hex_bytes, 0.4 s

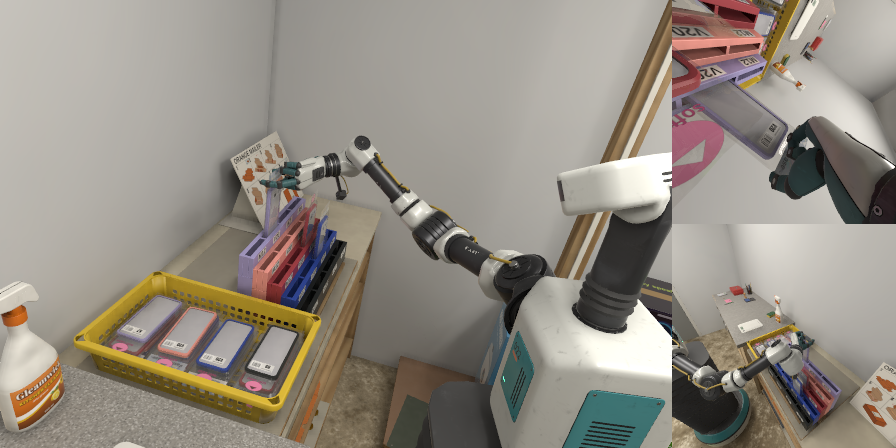R -108 454 1135, -97 10 22, -20 14 -97, 38, tips 16 22 124, 21 42 64, 3 108 125, -10 38 59, -21 38 54. Base. Camera 1650, 6 45 89, 99 -13 0

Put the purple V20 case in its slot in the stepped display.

8828167FE800800800C1D800800800800800800800800800800800800800800800800800800
